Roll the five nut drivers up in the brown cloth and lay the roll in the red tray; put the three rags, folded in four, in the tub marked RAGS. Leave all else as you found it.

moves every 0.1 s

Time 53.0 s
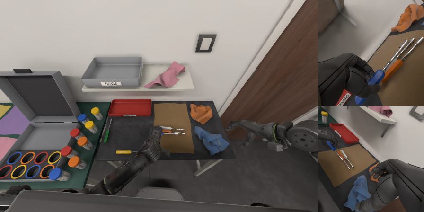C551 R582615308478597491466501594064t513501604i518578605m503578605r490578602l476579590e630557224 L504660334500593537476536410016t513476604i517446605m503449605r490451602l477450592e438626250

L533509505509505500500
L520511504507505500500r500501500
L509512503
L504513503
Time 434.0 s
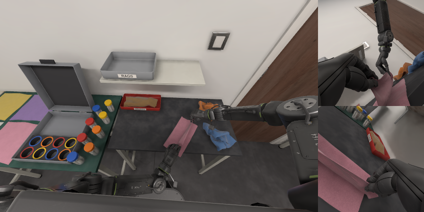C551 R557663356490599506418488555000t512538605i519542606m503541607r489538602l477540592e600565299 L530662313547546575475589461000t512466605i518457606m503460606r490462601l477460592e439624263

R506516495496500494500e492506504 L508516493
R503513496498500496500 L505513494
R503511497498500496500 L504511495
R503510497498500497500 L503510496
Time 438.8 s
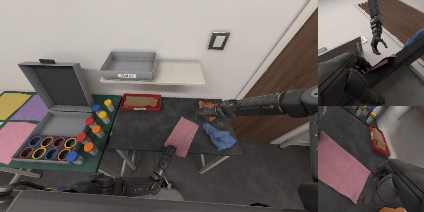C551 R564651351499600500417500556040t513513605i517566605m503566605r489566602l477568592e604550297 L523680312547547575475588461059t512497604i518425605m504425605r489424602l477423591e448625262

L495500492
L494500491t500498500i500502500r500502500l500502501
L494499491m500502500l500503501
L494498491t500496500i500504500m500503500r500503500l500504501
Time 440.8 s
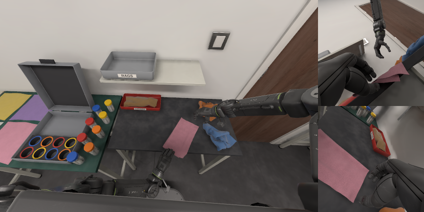C551 R564651351499600500417500556040t513513605i517566605m503566605r489566602l477568592e604550297 L521674309547547575475588460010t513472604i518449605m504449605r489450602l477449592e439624261

L500498500t500496500i500504500m500505500r500505500l500505500
Lt500496500i500504500m500505500r500505500l500505500
Lt500495500i500504500m500505500r500505500l500505500
Lt500495500i500505500m500505500r500505500l500505500
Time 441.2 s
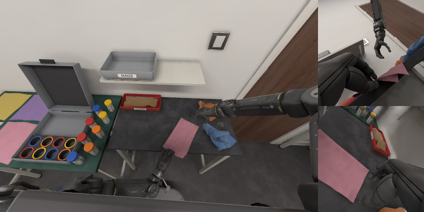C551 R564651351499600500417500556040t513513605i517566605m503566605r489566602l477568592e604550297 L521674309547547575475588460001t513468605i518454605m504455605r489456602l477455592e439624261

Lt500495500i500505500m500505500r500506500l500505500
Lt500494499i500506499m500506499l500504500
Lt500492499i500506498
Lt500490497i499505498m500504498
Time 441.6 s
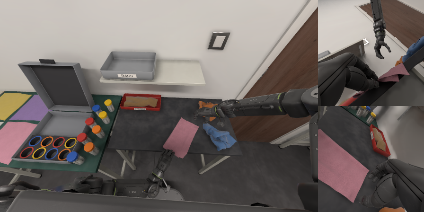C551 R564651351499600500417500556040t513513605i517566605m503566605r489566602l477568592e604550297 L521673309547547575475588461000t513468606i518457606m503457607r489460603l477460592e439624261

L497500496t502481493i499509497m500506497
L495500493t503473488i498512495m501509495
L494500491t503474488i499512495
L494500491
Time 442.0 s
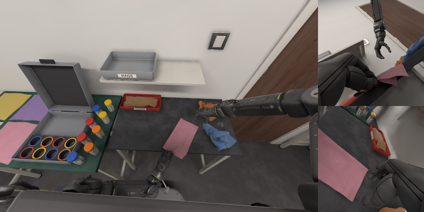C551 R564651351499600500417500556040t513513605i517566605m503566605r489566602l477568592e604550297 L520674308547547575475588461000t512463605i516458605m504456607r489461603l477460592e438624260

L494500491
L494500491
hold
hold
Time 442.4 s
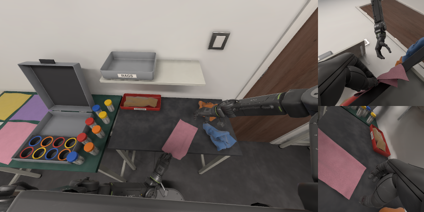C551 R564651351499600500417500556040t513513605i517566605m503566605r489566602l477568592e604550297 L518674305547547575475588460000t513464605i514457605m505457607r489462602l477460592e436624259

L499499499
L499499499
hold
Lt502476489
L500500500t502483492i502509496m499506495r500497500l499497500
L501501500t500493497i503505498m499503497r500496500
Lt500506500i503495500m499493500r500492500l500490500
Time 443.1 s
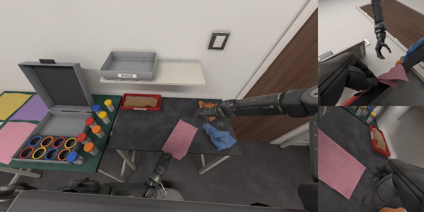C551 R564651351499600500417500556040t513513605i517566605m503566605r489566602l477568592e604550297 L518674305547547575475588460000t513464605i515457606m504456607r489461602l477459592e436624259

L500502499t500502500i501498500m499500499r500495500l499496500
L499504499t500508500i500493500m499494499r500493500l500494500
L499505499t500503500i500498500m500499499r500497500
L500505500t500507500i500493500m500493500r500492500l500493500
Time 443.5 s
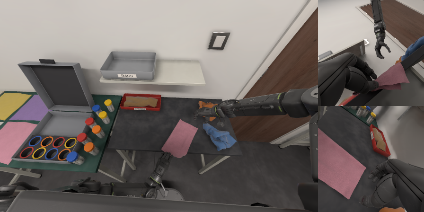C551 R564651351499600500417500556040t513513605i517566605m503566605r489566602l477568592e604550297 L519675305547547575475588461005t513470605i517452605m503452605r489452602l476451592e437624258

L501504503t500502500i500498500m500498500r500497500l501497500
L504502506t500507500i500493500m500493500r500493500l500493500
L506501509t500510500i500490500m500490500r500491500l500490500
L507499510t500515500i500485500m500486500r501489500l500486500
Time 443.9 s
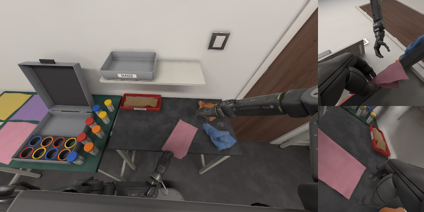C551 R564651351499600500417500556040t513513605i517566605m503566605r489566602l477568592e604550297 L520676307547547575475588461019t512476605i517445605m503445605r489445602l477443592e440625259

L506499510t500501500i500499500m501500500r500499500l500499500
L504497508t500502500i500499500m500499500r500498500l500498500
L502497505t500497500i500503500m500503500r500501500l500501500
L500496502i500501500l500500499
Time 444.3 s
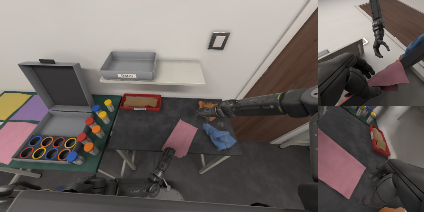C551 R564651351499600500417500556040t513513605i517566605m503566605r489566602l477568592e604550297 L522676310547547575475588461028t512481605i517440606m504440605r489440602l477438592e442624261

L500495500t500495500i500504500m500503500r500504500l500502500
L499495499t500496499i500502499m500501499r500506500l500507500
L499495498t501490498i500505499m500503499r500506500l500507500
Lt500496500i500505500m500505500l500504500
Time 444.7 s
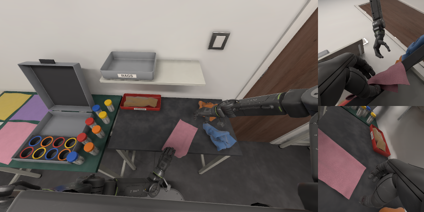C551 R564651351499600500417500556040t513513605i517566605m503566605r489566602l477568592e604550297 L522674310547547575475588460020t513476604i517444605m503443605r490445602l477444592e440624261

L499497498i500503501m500504501r500506500l500506500
L498498498t500499501i500504501m500504501l500505500
L498498497t500497500i500505500m500505500r500506500l500506500
Lt500495500i500507500m500506500r500506500l500506500
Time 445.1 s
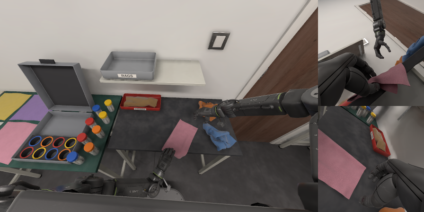C551 R564651351499600500417500556040t513513605i517566605m503566605r489566602l477568592e604550297 L522674310547547575475588460012t513473605i517449606m503448606r490451602l477450592e439624261

Lt500495500i500507500m500506500r500506500l500506500
L499500499t500495500i500507500m500506500r500506500l500506500
Lt500495500i500507499m500506500r500506500l500506500
Lt500495500i500507498m500506499r500505499l500505500
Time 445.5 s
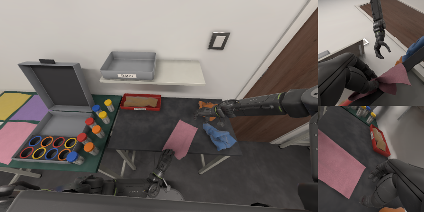C551 R564651351499600500417500556040t513513605i517566605m503566605r489566602l477568592e604550297 L522674309547547575475588460001t513469605i518455606m503454606r489458603l476456592e439624261

L499499499t500494500m500506499
Lt500493499m500506499
Lt501486495i499507497m500504498
Lt502477491i498512495m501507496r500501500
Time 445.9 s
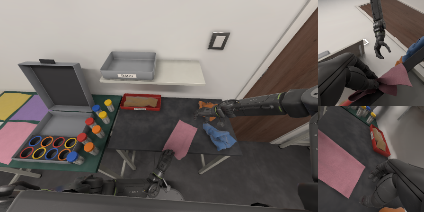C551 R564651351499600500417499556040t513513605i517566605m503566605r489566602l477568592e604550297 L522673309547547575475588461000t512469606i518458605m503458607r489461602l477460592e439624261

Lt503471487i498515493m501509495
hold
Lt504473488
hold
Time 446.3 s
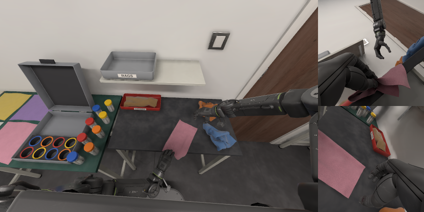C551 R564651351499600500417499556040t513513605i517566605m503566605r489566602l477568592e604550297 L522673309547547575475588461000t511466605i518458605m502458606r489461602l477460592e439624261

hold
hold
hold
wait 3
L499499500t504477490i498513494m501507496r500499500l500499500
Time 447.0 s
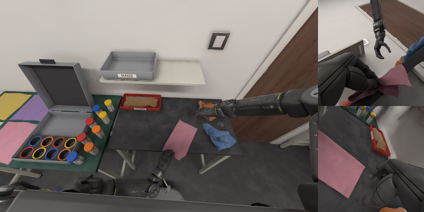C551 R564651351499600500417499556040t513513605i517566605m503566605r489566602l477568592e604550297 L522673309547547575475588461000t511466605i518458605m502458606r489461602l477460592e439624261

L499498500t503485494i499507496m501504497r500498500l500497500
L498497498t502500499i499496500m501495499r500493500l499492500
L497496496i499498500m501499499r500495500l500496500
R499499499 L496497493t502506500i499493500m501494500r500493500l500492500
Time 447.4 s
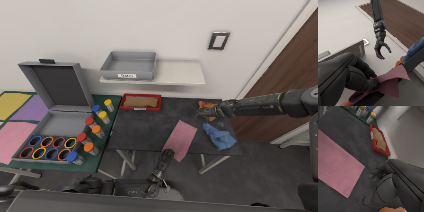C551 R564651351499600500417500556040t513513605i517566605m503566605r489566602l477568592e604550297 L521672309547547575475588460000t512466604i518455606m503455605r489456602l476454592e438624260

L494499491t502504500i499496500m501497500r500496500l500497500
L493502489t501509500i500491499m500493500r500492500l500494500
L492504488t500503500i500498500m500498500r500497500l500497500
L494507491t499506500i500494500m500494500r500493500l500492500
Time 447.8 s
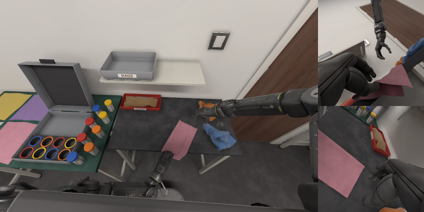C551 R564651351499600500417500556040t513513605i517566605m503566605r489566602l477568592e604550297 L519673305547547575475588460011t513473604i517448605m503449605r489449602l477448592e436624259

L497510495t499502500i500498500m500497500r500496500l500495500
L500512500t500508500i500492500m500492500r500491500l500492500
L502512504t500502500i500498500m500498500r500498500l500498500
L505509508t500507500i500494500m500494500r500494500l500494500
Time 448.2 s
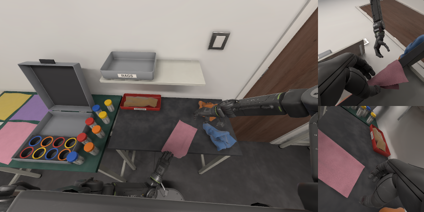C551 R564651351499600500417500556040t513513605i517566605m503566605r489566602l477568592e604550297 L519678306547546575475589461022t513478604i517443605m503443605r489443602l477441592e440625259

L506505509t500510500i500491500m500490500r500491500l500490500
L504502507t500515500i500485500m500485500r501488500l500485500
Lt500515500i500485500m500481500r501483500l501487499
L500500501t500511500m500488500r500488500l501493499
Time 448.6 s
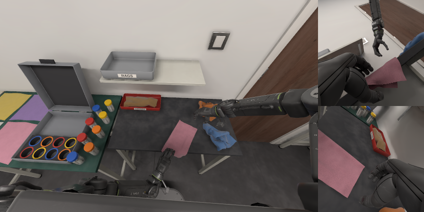C551 R564651351499600500417500556040t513513605i517566605m503566605r489566602l477568592e604550297 L521679308547547575475588461054t512493605i517427605m503426605r490427603l477425592e443625260

Lt500506500m500495500r500494500l500496499
hold
Lm500501500
hold
L500500500
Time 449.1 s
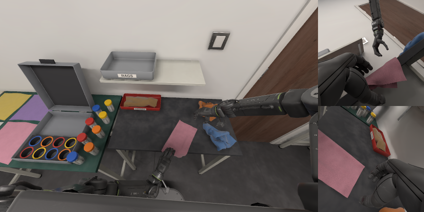C551 R564651351499600500417499556040t513513605i517566605m503566605r489566602l477568592e604550297 L521679308547547575475588460060t512497605i517425605m503424605r490424602l477423591e443625260

L502501506
L504502512
L507501516
L508499515
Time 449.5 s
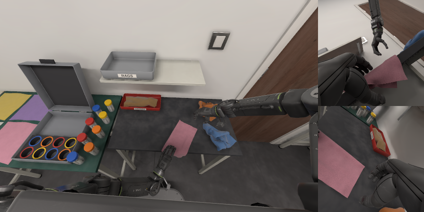C551 R564651351499600500417500556040t513513605i517566605m503566605r489566602l477568592e604550297 L523679313547547575475588461060t512497605i517425605m503424605r490424602l477423591e446625262

L506495510
L503492506t500498500i500501500m500502500r500502500l500501500
L500491502t500495500i500503500m500501500
L498491498t500498500m500502500r500501500l500502500
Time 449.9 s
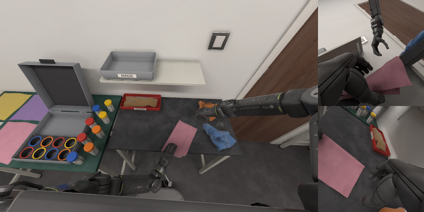C551 R564651351499600500417500556040t513513605i517566605m503566605r489566602l477568592e604550297 L524677315547547575475588460056t512495605i517427605m503425605r490425602l478427592e446624263

L496493495m500501500r500505500l499503500
L494495492t500493500i500504500m500503500r500507500l499503499
L493495490t500499500i500503500m500502500r500501500l499498499
L493495489t500496500i500505500m500505500r500504500l500499499
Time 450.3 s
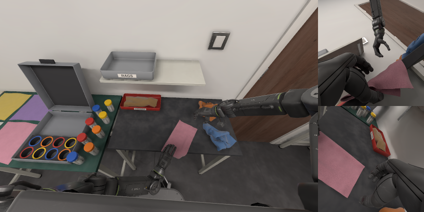C551 R564651351499600500417499556040t513513605i517566605m503566605r489566602l477568592e604550297 L523675313547547575475588460050t513491605i517430605m503427605r490430603l477430592e442624262

L493494489t500496500i500505500m500505500r500505500l500502499
L494493490t500493500i500505500m500507500r500505500
L495492492t500496500i500505500r500505500l500504500
L497493495t500496500i500505500m500505500r500506500l500505500
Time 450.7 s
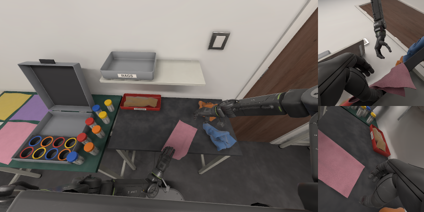C551 R564651351499600500417499556040t513513605i517566605m503566605r489566602l477568592e604550297 L521673309547547575475588460039t513486605i517436605m504434605r490435603l477432592e438624261

L499495498t500496500i500505500m500505500l500505500
L500497501t500496500i500504500m500505500r500504500l500505500
Lt500496500m500505500l500503500
Lt500495499i500502500m500502500r500505500l500506500
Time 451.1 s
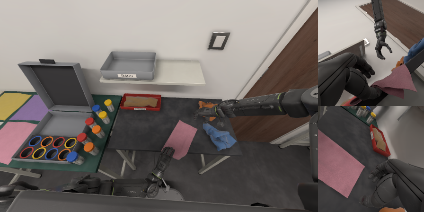C551 R564651351499600500417500556040t513513605i517566605m503566605r489566602l477568592e604550297 L521672309547547575475588460028t513482605i517441605m504440605r490441603l477438592e437624261

Lt501488497i500506499m500503499r500505500l500506500
Lt500498500i500501500m500501500r500502500l500502500
Lt500502501i500499500r500497500l500497500
hold
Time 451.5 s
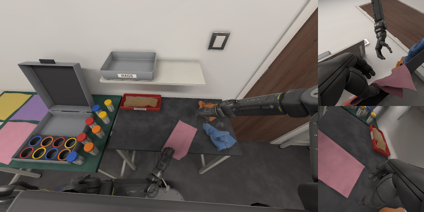C551 R564651351499600500417500556040t513513605i517566605m503566605r489566602l477568592e604550297 L521672309547547575475588460023t513478604i517443605m504442605r490443603l477441592e437624261

hold
Lt500501500
hold
R500499499 Lt500497500i500501500m500502500r500503499l500501500
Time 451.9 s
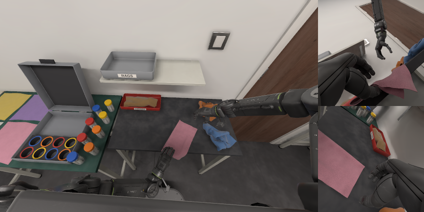C551 R564651351499600500417500556040t513513605i517566605m503566605r489566602l477568592e604550297 L521672309547547575475588460025t513480605i517442605m504442605r490441603l477439592e437624261

R512495493502501503500 L499500498i501500500m500501500r500506499l500506500
R528490486505501507500e535510464 L498502498t500492498i500503499m500502499r500506500
R540487479507501510500e546517449 L499503497t500496500i500503500m500504500r500503500l500502500
R546487476508501511500e544520442 L499504496t500496500i500503500m500505500r500504500l500505500
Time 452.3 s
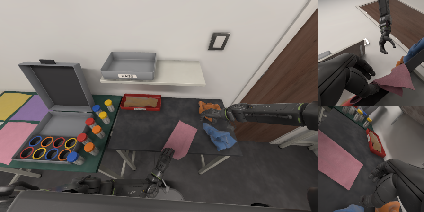C551 R574648346491599506418489556040t513513605i517566605m503566605r489566602l477568592e614553287 L520673309547547575475588461016t513474604i518444605m504445605r490447602l477444592e438624260

R547491475508501511500e535521445 L498504496i500502501r500505500
R545495475507501510500e527520448 L497504497t500496500i500503500m500505500l500505500
R544498474507501509500e519516457 Lt500496500i500504500m500505500r500505500l500505500
R543499472507501509500 L498503499t500496500i500505500m500505500r500505500l500505500
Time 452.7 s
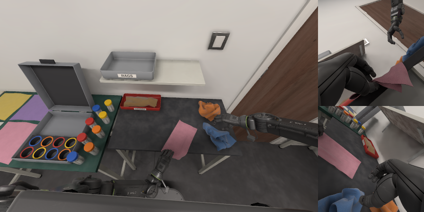C551 R590647338479597515421474556040t513513605i517566605m503566605r489566602l477568592e625560269 L520674308547547575475588461008t513470604i518448605m504451605r490453602l477450592e438624260

R543500471507502509500 Lt500496500i500504500m500505500r500505500l500505500
R543502469507502509500 L500500499t500496500i500505500m500505500r500505500l500505500
R542503468507502509500 L501491503497500502500t500496500i500505500m500505500r500505500l500505500
R541503467506501509500 L503481507494500504500t500495500i500505500m500506500r500505500l500505500
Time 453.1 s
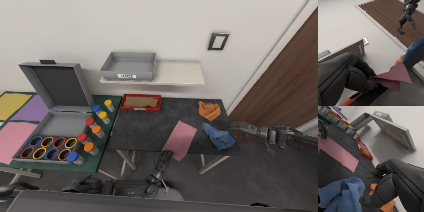C551 R605648327469592524426461554040t513513605i517566605m503566605r489566602l477568592e628563258 L520673309546549574474587459001t513467605i518453606m504456606r490459602l477456592e437624260

R539505467506501509500 L505473510492500505500t500494500i500506500m500506499r500504500l500505500
R537506467506501509500 L506471511491500505500t500493499i500507499m500506499
R527505475505501506500 L509470515490500506500t500496499i500508498e484496506
R514503486 L511471519488500507500t500490497i499506498m500505498e490497508
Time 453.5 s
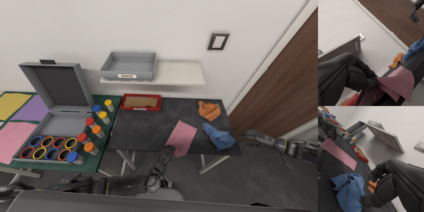C551 R617649317460587530431450552040t513513605i517566605m503566605r489566602l477568592e628566254 L523664314541561567468579448000t513469606i518456606m503458607r490462602l477460592e430622262

L513471522487500508500t501480493i499510496m501507496e497498510
L514472524487500508500t503471489i498513495m501509495e503498513
L516476525486501509500t503469487i498514494m501510494e510497519
L518481527485501509500e515495527
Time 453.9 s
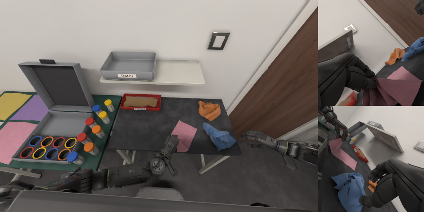C551 R617649317460587531431450552040t513513605i517566605m503566605r489566602l477568592e628566254 L528655323534576555460565435000t513467606i519456606m502459606r490462602l477461592e430621266

L519486528484501510500e520492534
R499499499 L519488529483500510500t502471488e524488539
L518494529483500511500
L517500528483500511500
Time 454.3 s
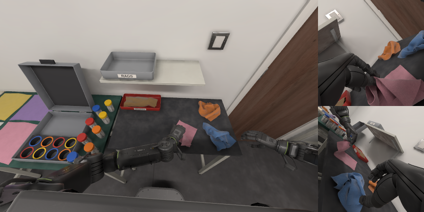C551 R617649317460587530431450552040t513513605i517566605m503566605r489566602l477568592e628566254 L535653333523589538453545424000t513463605i523455606m502461605r490462602l477461592e438618279

L517504527483500511500t502473488i493516493
L516506526483500510500
L515510524484500510500t503473488
L514514522485500509500i497519492
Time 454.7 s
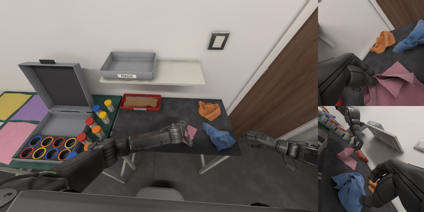C551 R617649317460587530431450552040t513513605i517566605m503566605r489566602l477568592e628566254 L540656342511598519448522417000t512463605i518453607m502460605r490462602l477461592e449612290

L513517520486500509500
L512518519486500508500i498520492e536477521
L509516515488500507500e533477519
L505514511491500506500e527481514
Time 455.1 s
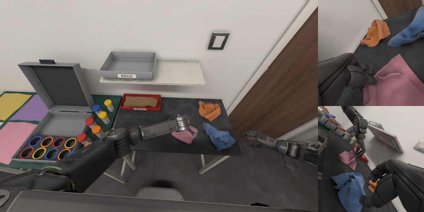C551 R617649317460587530431450552040t513513605i517566605m503566605r489566602l477568592e628566253 L544663348501600502447503415000t513463605i519453607m502460605r490462602l477461592e462604297

L502508506e518488507
L500503502498500501500e509494503
Le504498501
hold
hold
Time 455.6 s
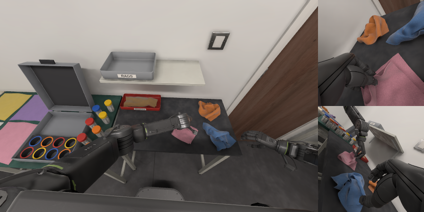C551 R617649317460587530431450552040t513513605i517566605m503566605r489566602l477568592e628566253 L545665349499600499447499415000t513463605i520453607m502460605r490462602l477461592e466602299

hold
Le502495505
Le501488511
Le501483515
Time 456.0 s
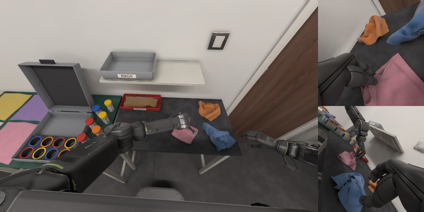C551 R617649317460587530431450552040t513513605i517566605m503566605r489566602l477568592e628566253 L545665349499600500447499415000t513463605i520453607m502460605r490462602l477461592e465600300

L499500500e504481515
L501504503497500502500e514484509
L503507506494500504500
L504509508492500505500
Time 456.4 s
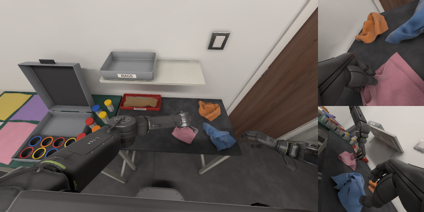C551 R617649317460587530431450552040t513513605i517566605m503566605r489566602l477568592e628566253 L546667350496600495447494415000t513463605i520453607m502460605r490462602l477461592e469594304

L505509507492500505500
L504509506493500504500
L503507504494500504500
L500504502
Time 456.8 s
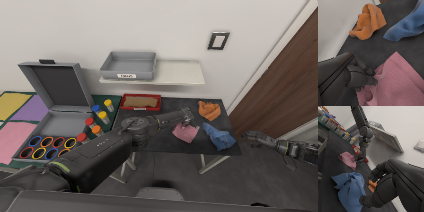C551 R617649317460587530431450552040t513513605i517566605m503566605r489566602l477568592e628566253 L547670353491599486448483417000t513463605i520453607m502460605r490462602l477461592e481592300

hold
hold
hold
hold
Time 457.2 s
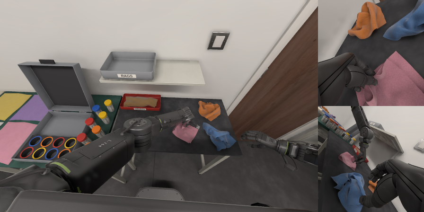C551 R617649317460587530431450552040t513513605i517566605m503566605r489566602l477568592e628566253 L547671353491598485448483417000t513463605i520453607m502460605r490462602l477461592e484591299

hold
hold
L499498498
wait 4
L499498499501500499500t502476489i497518493m502507497r500499500l499499500
L500498501503500498500t501484494i497514495m502504498r500498500l499498500
